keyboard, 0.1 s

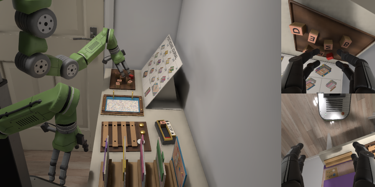R -179 642 555, 0 100 0, 30 0 95, 126, tips 18 -74 147, 18 74 147, -18 74 147, -18 -74 147. L -40 682 1301, 39 91 16, -37 0 93, 44, tips 18 30 147, 18 -30 147, -18 -30 147, -18 30 146. Base. Camera 743, 5 54 84, 100 -8 0

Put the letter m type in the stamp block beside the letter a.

L> f8 w1 q1 x7 thumb 0 -5 0 index 0 6 0 middle 0 5 0 ring 0 -5 0
